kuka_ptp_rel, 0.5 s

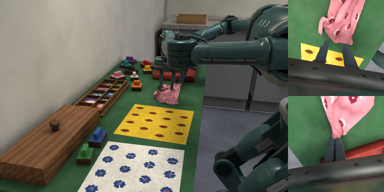R joints 72 65 -85 123 -113 78 -30, 407 -257 29, 20 1 -98, 98 0 20, 2. L joints 87 8 -92 87 84 -87 -11, 447 -40 74, 5 -1 -100, -100 0 -5, 35. Torso joints 317. Base. Camera 279 1020 490, 22 -89 -40, -97 -24 0

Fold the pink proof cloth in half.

R: PTP_REL {A1 0.02, A2 -0.05, A3 0.00, A4 0.01, A5 -0.01, A6 0.06, A7 0.05}
R: GRIP(0.0)
L: PTP_REL {A1 -0.34, A2 -5.33, A3 1.80, A4 -16.27, A5 2.88, A6 -1.69, A7 -11.18}
L: GRIP(35.3)
